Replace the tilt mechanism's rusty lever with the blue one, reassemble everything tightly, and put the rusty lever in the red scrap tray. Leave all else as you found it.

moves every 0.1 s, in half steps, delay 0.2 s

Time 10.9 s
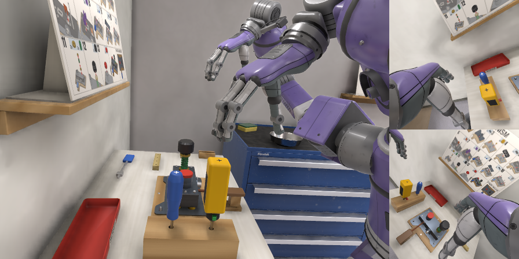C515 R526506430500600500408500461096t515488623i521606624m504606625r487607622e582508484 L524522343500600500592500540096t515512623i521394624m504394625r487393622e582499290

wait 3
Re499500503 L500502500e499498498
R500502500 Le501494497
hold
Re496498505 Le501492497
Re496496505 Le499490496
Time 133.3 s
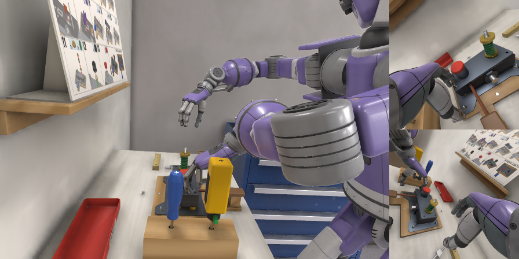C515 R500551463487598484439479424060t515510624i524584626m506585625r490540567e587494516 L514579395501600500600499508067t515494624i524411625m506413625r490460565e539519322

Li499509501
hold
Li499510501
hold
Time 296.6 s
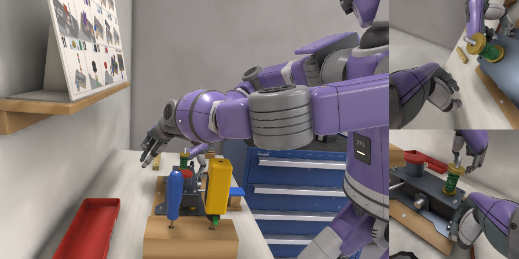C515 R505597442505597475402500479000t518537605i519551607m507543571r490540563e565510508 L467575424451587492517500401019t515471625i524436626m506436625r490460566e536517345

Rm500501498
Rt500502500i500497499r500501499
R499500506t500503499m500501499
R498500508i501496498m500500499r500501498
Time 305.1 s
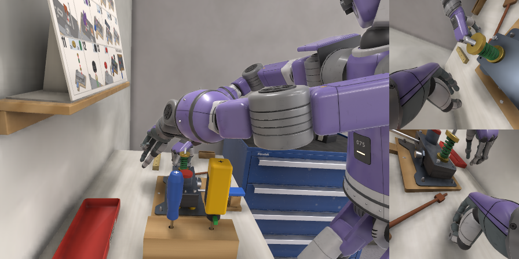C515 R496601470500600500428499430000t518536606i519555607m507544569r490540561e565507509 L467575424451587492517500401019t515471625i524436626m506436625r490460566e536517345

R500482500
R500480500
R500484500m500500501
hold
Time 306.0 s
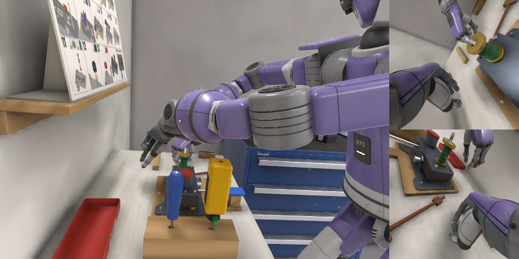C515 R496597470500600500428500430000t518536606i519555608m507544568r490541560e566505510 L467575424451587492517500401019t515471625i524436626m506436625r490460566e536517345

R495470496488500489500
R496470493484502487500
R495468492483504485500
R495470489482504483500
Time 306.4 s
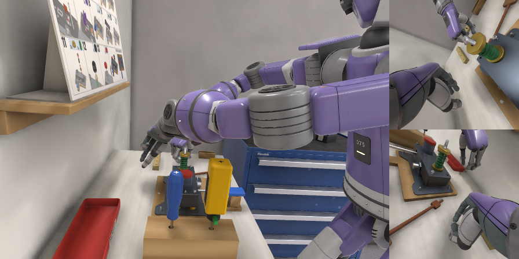C515 R495593469505600495429501430000t518536606i519555608m507544568r490541561e566504510 L467575424451587492517500401019t515471625i524436626m506436625r490460566e536516345

R495472484481506481500
R494474483480506480500
R494474483477508479500
R495474482476508478500
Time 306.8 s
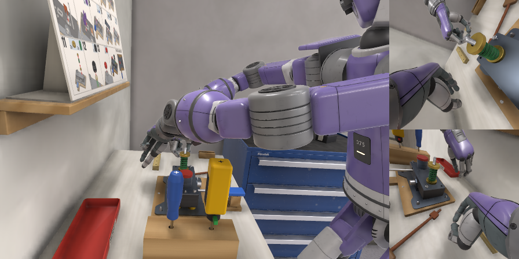C515 R495587467517597482427500432000t517536606i519555608m507544568r490541561e565504509 L467575424451587492517500401019t515471625i524436626m506436625r490460566e536517345

R496476479474508479500
R496478479474510479500
R494482480474510479500
R495484477471510478500
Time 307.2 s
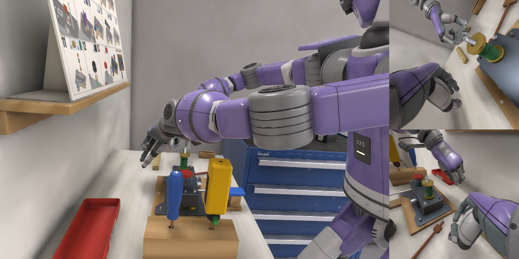C515 R494581462530589464423500436000t517536606i519555608m507544568r490541561e561506507 L467575424451587492517500401019t515471625i524436626m506436625r490460566e536516345

R495488474470510479500
R495490474470512479500e490530488
R495492474472512480500e495534489
R497494473472512480500e498534489
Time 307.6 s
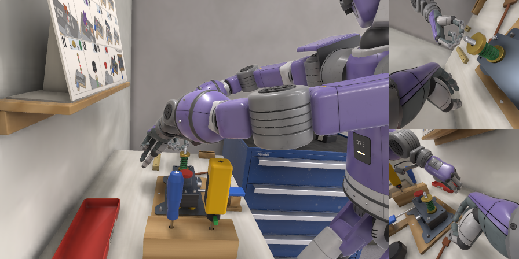C515 R493577456539574445418500442000t517536606i519555608m507544568r490541561e558509505 L467575424451587492517500401019t515471625i524436626m506436625r490460566e536517345

R498496471472512482500e498534489
R496500469470512484500e501536487
R496502469472514487500e507542488
R498504468474514486500e511546488
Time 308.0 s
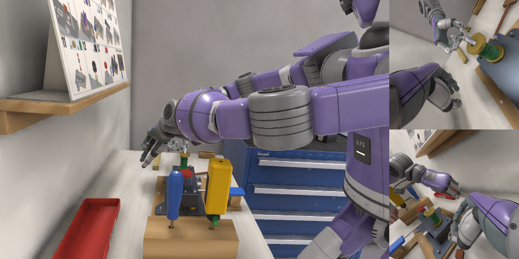C515 R493575450543555428414501449000t517536606i519555608m507544568r490541561e557516502 L467575424451587492517500401019t515471625i524436626m506436625r490460566e536517345

R498506468475514488500e516548487
R497510466476514489500e517550486
R499510465477514491500e520546487
R499510465481514493500e521542489
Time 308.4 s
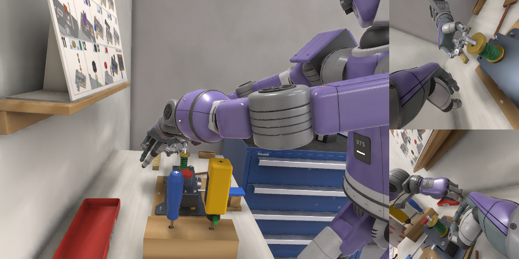C515 R492575443540536416409500458000t517536606i519555608m507544568r490541561e559525500 L467575424451587492517500401019t515471625i524436626m506436625r490460566e536516345

R500512471487514494500e521534491
R503516479493512497500e517526494
R501514487497506499500e510518493
R502516492e503516491
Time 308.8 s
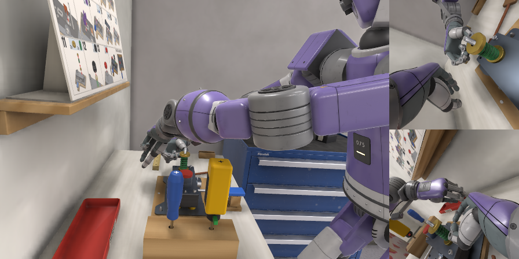C515 R491577436532522408406501467000t517536606i519555608m507544568r490541561e563534497 L467575424451587492517500401019t515471625i524436626m506436625r490460566e536517345

hold
Rt501501500
R502502499
hold
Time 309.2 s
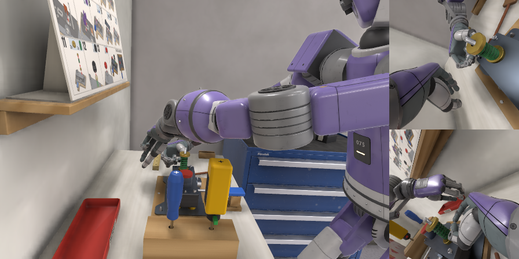C515 R491579434530521407405500469000t517536606i519555608m507544568r490541561e564537496 L467575424451587492517500401019t515471625i524436626m506436625r490460566e536516345

hold
hold
R497502499
R497504499
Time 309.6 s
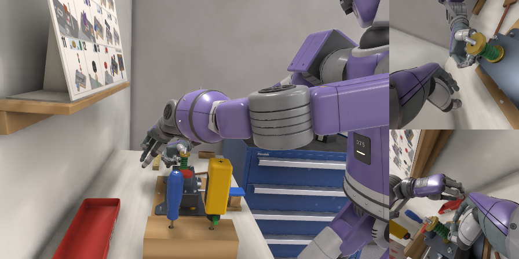C515 R492579434530521407405500469000t518535606i519555607m507544568r490541561e564537496 L467575424451587492517500401019t515471625i524436626m506436625r490460566e536517345

R497506499e502512492
R498506501e505514492
R500504500
hold
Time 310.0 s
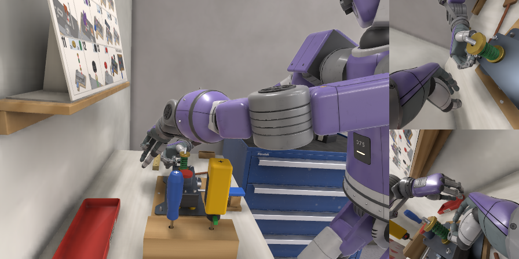C515 R491580434530521407405501469000t518535606i519555607m507544568r490541561e564538495 L467575424451587492517500401019t515471625i524436626m506436625r490460566e536516345

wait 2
R500502500
R500504500
R499504498e503510493
R498504501e505514492
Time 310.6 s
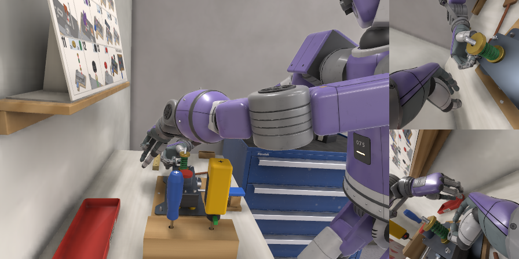C515 R491581434530521407405500469000t518535606i519555607m507544568r490541561e564539494 L467575424451587492517500401019t515471625i524436626m506436625r490460566e536517345

R500504500e505512492
R500504500e503508493
hold
hold
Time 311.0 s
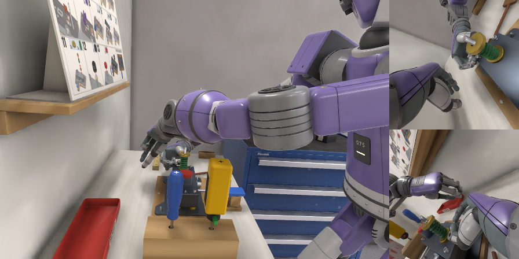C515 R491582434530521407405500469000t518535606i519555607m507544568r490541561e565542493 L467575424451587492517500401019t515471625i524436626m506436625r490460566e536517345

hold
R500500500
R500502500
Re506510494
R500504500
hold
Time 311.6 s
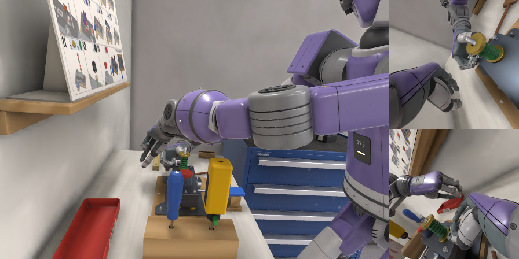C515 R491582434530521407405500469000t518535606i519555607m507544568r490541561e565542492 L467575424451587492517500401019t515471625i524436626m506436625r490460566e536517345

hold
hold
Rt500501500
Rt499500500i500499500
Rt500499500i500501500
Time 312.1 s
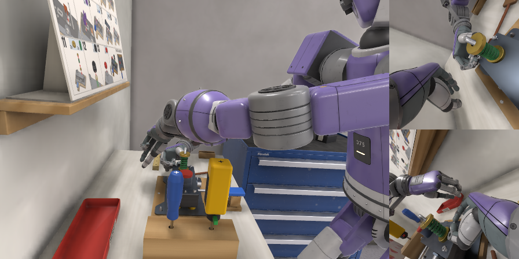C515 R491583434530521407405500469000t518535606i519555607m507544568r490541561e566544491 L467575424451587492517500401019t515471625i524436626m506436625r490460566e536517345

Rt500498500i500502500
Rt501497501i500503500
Rt500497500i499503500
Rt500497500i499506500m500500502r500499502
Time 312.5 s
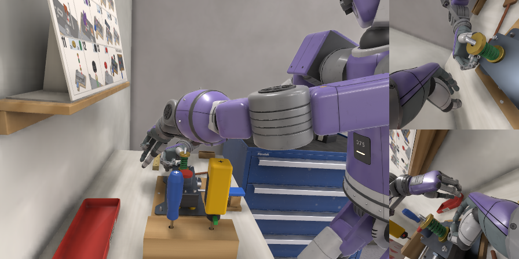C515 R491583434530521407405500469001t518534606i519556608m507544568r490541561e566544491 L467575424451587492517500401019t515471625i524436626m506436625r490460566e536517345

Rm500499504r500499504
Rm500499505r500499504
Rr500500503
R500496500m499500503
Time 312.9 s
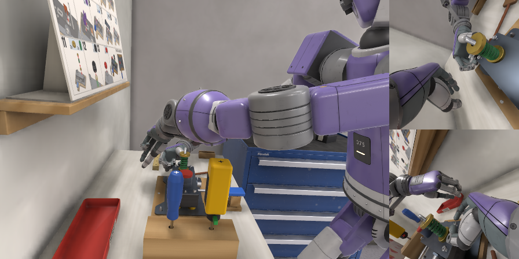C515 R491583434530521407405500469007t518531607i518562608m507544570r490540563e566544491 L467575424451587492517500401019t515471625i524436626m506436625r490460566e536517345

R501488502r500500501
R501482504e509500506
R498478508e509500503
R496476512e507500503
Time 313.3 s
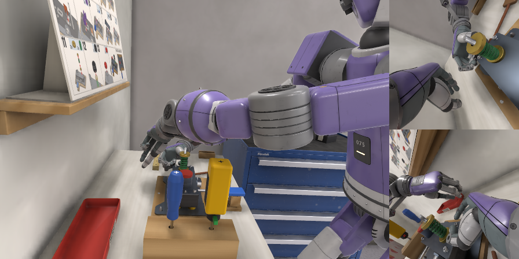C515 R491581434530521407405500469008t518530607i518563608m506543574r490540565e566543492 L467575424451587492517500401019t515471625i524436626m506436625r490460566e536517345

R495476518e505500504
R496486517e504502502
hold
R499498503
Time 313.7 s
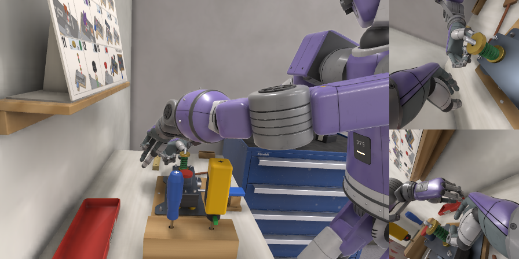C515 R490577436530521407405501469008t518530607i518563608m506543574r490540566e568543493 L467575424451587492517500401019t515471625i524436626m506436625r490460566e536517345

hold
hold
R501496504503498501500t499495500i499506500 L502490496501500497500t500505500i500495500m500495500
R500490512508496505500t498489501i498511500 L504474495501500494500t500510500i500490500m500490500
R499480520517492508500t498485502i498515502 L505448490501500490500
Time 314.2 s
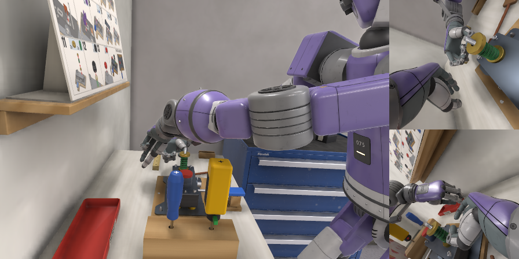C515 R490576437530521407405500469008t518530607i518563608m506543574r490540566e568543493 L468575424451587492517500401020t515471625i524436626m506436625r490460566e536517345

R500474529524488511500t497485508i498515509 L509426485503500486500
R501466535528484513500i499510508 L515410476504500481500
R502464537530482514500 L523404466504502476500e494448461
R505462537533482514500t500497502i500501501 L531410452504502476500t500506500i500494500m500494500e498450449
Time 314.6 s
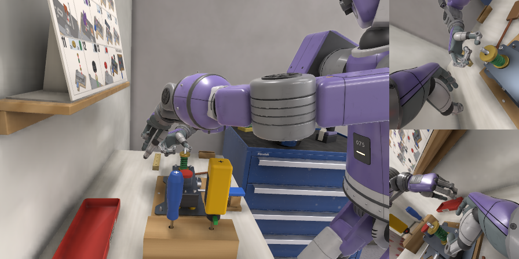C515 R490572442534535413407499463034t515513612i515582614m506543574r490540566e567539496 L469563421458590493517500401039t515480625i524426626m506426625r490460566e534512342

R508462535531482515500t500497503i500503503 L540420441504502473500t500511500i500489500m500489500e505460437
R510470527528486520500t501494508i500508509 L546436432504502473500t500512500i500488500m500488500e509472432
R509474521526488526500t501492508i500506508 L552440426503502475500
R510478515523490528500t500494505i500506504 L554446425503502475500
